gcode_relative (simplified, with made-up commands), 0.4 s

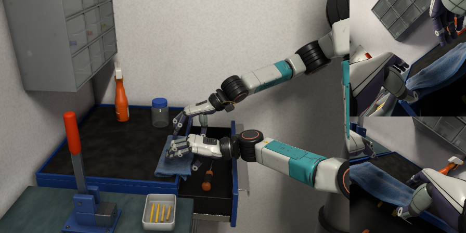R 464 241 198, 8 31 -95, 74 61 26, 69, tips 15 5 123, 21 90 123, 4 88 123, -13 89 120, -28 89 104. L 381 357 194, 52 42 -74, -57 -47 -67, 69, tips 15 -5 122, 21 -90 123, 4 -88 124, -13 -90 120, -29 -88 105. Camera -232 933 765, 66 -60 -45, -68 -73 -2

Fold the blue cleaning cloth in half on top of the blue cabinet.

T1 G91 G1 X-2.5 Y-2.2 Z1.7 A0.0 B0.0 C0.0 S70.3
T1 M100 (thumb) 0.2 1.6 -1.1
T1 M100 (index) 0.1 0.4 -1.0
T2 G91 G1 X-6.6 Y-4.9 Z1.8 A0.0 B0.0 C0.0 S70.5
T2 M100 (middle) 0.2 0.7 -1.0
